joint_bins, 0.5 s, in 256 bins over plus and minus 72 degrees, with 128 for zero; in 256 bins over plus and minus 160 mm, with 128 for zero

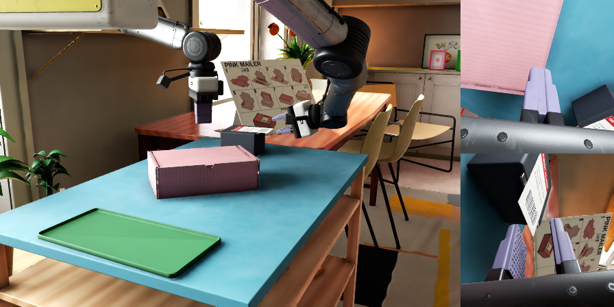R joints 48 44 -75 51 -13 53 148, 610 -320 100, 42 86 -30, 4 31 95, 30. L joints 78 -7 -110 90 78 -72 40, 366 -152 152, 0 0 -100, 88 47 0, 0. Torso joints 422. Base. Camera -698 -441 341, 95 20 -25, 20 -98 0

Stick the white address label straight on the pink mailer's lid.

128 121 128 120 128 129 127 82 128 128 128 128 128 128 128 1 128 128 128 128
